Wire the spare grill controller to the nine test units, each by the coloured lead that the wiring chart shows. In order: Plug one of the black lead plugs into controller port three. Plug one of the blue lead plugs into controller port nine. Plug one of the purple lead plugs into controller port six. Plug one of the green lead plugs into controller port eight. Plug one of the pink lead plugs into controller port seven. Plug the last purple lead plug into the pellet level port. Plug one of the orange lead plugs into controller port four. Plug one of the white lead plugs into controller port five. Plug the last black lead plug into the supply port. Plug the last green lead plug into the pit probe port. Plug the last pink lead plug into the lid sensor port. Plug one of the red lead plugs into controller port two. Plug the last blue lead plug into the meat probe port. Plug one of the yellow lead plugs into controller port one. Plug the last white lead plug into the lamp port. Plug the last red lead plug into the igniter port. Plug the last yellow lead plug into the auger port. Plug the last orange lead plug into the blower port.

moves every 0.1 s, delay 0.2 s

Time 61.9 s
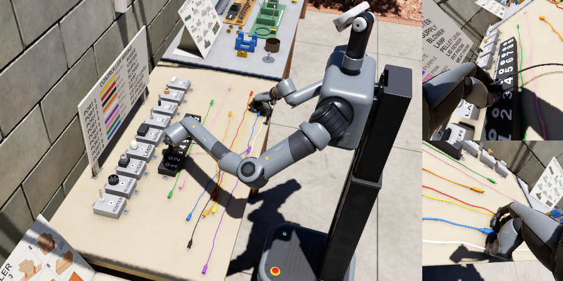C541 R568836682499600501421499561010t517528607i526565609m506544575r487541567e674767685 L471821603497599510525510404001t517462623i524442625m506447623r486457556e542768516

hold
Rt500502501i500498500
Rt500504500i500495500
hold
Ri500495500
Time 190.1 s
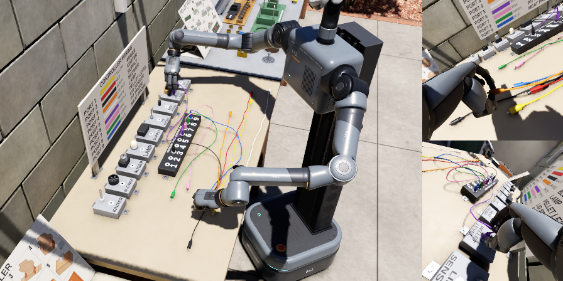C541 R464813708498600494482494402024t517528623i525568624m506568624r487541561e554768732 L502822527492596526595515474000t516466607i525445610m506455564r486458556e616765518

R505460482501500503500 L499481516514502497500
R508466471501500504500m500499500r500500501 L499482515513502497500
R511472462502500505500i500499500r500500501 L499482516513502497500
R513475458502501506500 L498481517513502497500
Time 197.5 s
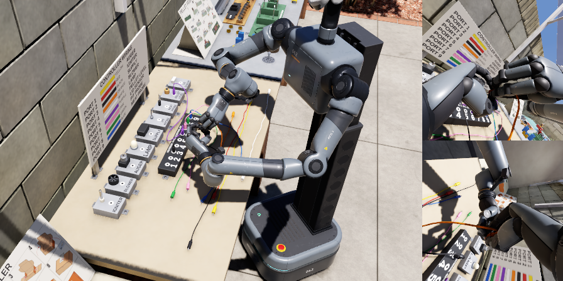C541 R500776585440578516478502403008t517531623i524556625m506554625r487540567e521764685 L498780589524496597595523478000t515466607i525445610m506455564r486458556e597780540

Rt501516495m500492496r500500497
Ri499489496r500500497
Rr500500497
Rr500500497
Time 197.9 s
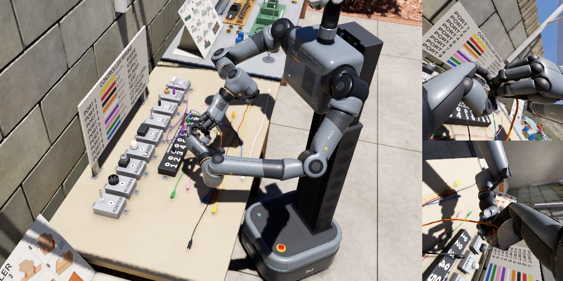C541 R500776585440578516478502403004t517535623i524556625m506554624r487540563e521764685 L497780589524496597595523478000t515466607i525445610m506455564r486458556e597780540

hold
Rr500501497
hold
Lt503492497i499509495
Rr500501499 Lt501497499i500503498
L499499501t500501500i500499500
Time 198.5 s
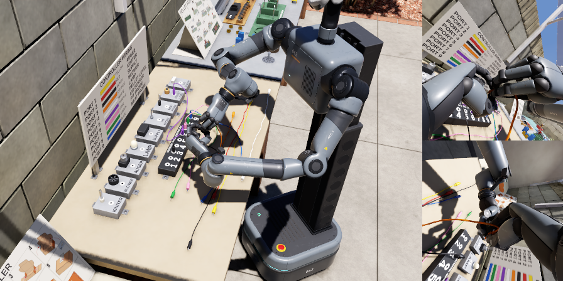C541 R500776585440578516478502403004t517535623i524556625m506554624r487541558e521764685 L497780589524496597595523478000t515466607i525445610m506455564r486458556e597780540

Rr500501499 Lt500501500
R501500500 L499500500t500502500i500498500
R502498499 L497503499t501502500i500497500
R504496499 L495506496t501505501i501492500m500500502r500501502
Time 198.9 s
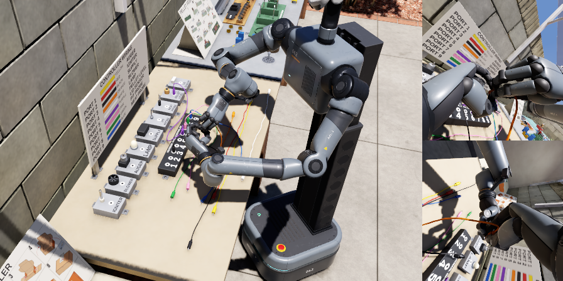C541 R500776585440578516478503403003t517535623i524556625m506554624r487542557e521764685 L497779589523496597595523478001t514467607i525444610m506455564r486458556e597780540

R504495499 L493506488t502507500i501492500m500501505r500501505
R503495499 L492505480t502504499i501495499m500502507r500501505
L492504478t501500499m500501507r500501506
L494503480t501498500m500500505r500501505
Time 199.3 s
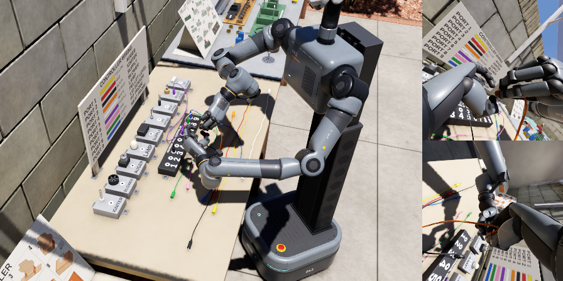C541 R501775585440578516478503403003t517535623i524555625m506554624r486543556e521764684 L495781587523496597595523478010t515473608i525437610m506455566r487458559e594779540

L497501489m500499504r500501504
L499500497
L500500500m500500501r500500501
hold
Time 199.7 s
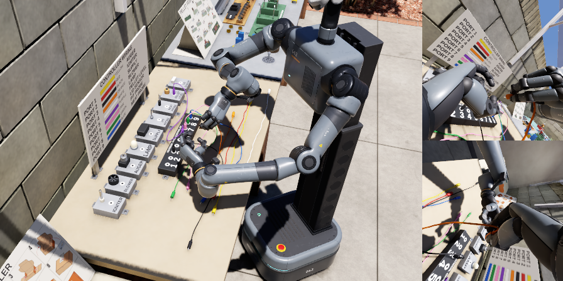C541 R501775584440578516478503403003t517535623i524555625m506554624r486543556e521764684 L492783579524496597595523478010t517473607i526435609m506456574r487460565e590775540

hold
R498501502499501498500 L503500499497500500500
R495501505498503497500 L506501499494499500500
R490502510496505495500 L512503498489497500500e521500482
